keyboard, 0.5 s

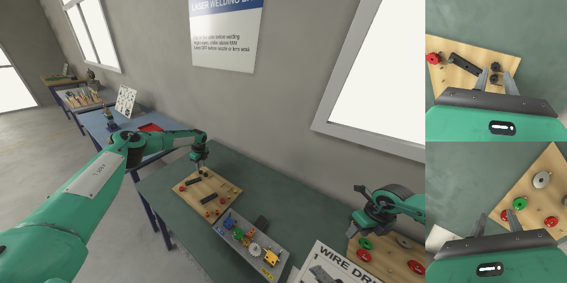R 533 599 286, 0 100 0, 99 0 11, 48. L -73 624 679, 1 100 0, 61 -1 79, 36. Base. Camera 689, 0 55 84, 100 0 0

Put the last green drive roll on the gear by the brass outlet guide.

R> d66 f21 s2 e8 z3
